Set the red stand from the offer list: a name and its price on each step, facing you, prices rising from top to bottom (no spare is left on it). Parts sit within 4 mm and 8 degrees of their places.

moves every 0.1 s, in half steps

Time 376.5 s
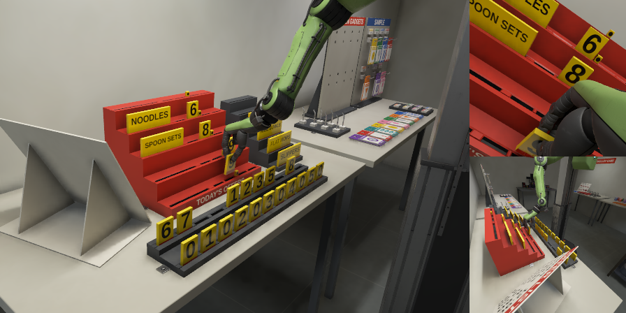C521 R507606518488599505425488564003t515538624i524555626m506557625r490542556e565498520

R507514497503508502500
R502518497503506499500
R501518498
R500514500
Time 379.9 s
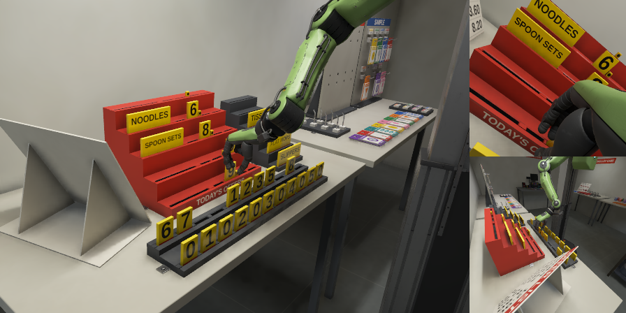C521 R509604494490598515423483562018t515530624i524564626m506563625r490540566e566510511

R508504397506500487500
R510508398505502484500
R511510400505504482500
R509508407505502482500
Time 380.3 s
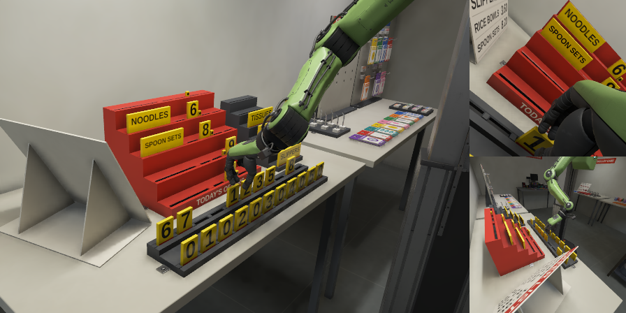C521 R512605470502598519423489562018t515530624i524564626m506563625r490540566e568522497

R508508420503502483500
R506506438501502487500
R503504462501500491500
R502502485500500496500
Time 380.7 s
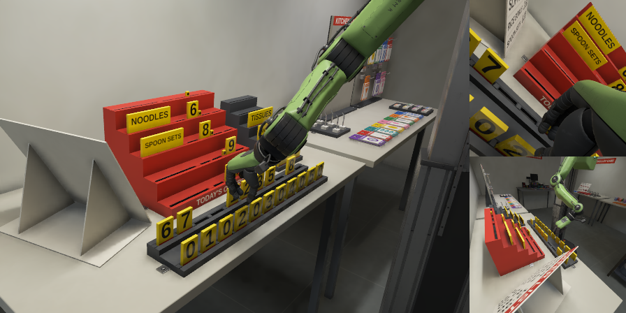C521 R514606457512597521422496563018t515530624i524564626m506563625r490540566e568528485

R501500498
hold
hold
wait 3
R498500499
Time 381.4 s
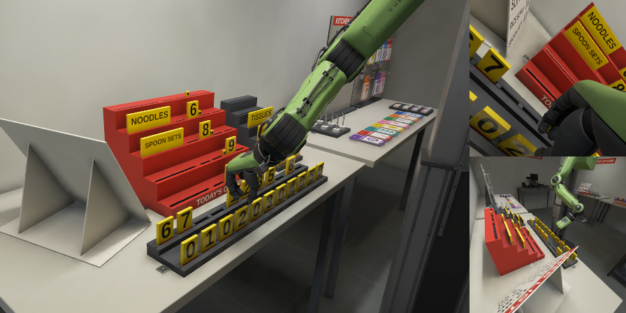C521 R514606456513597521423496563018t515530624i524564626m506563625r490540566e568528485

hold
R501500498
hold
hold
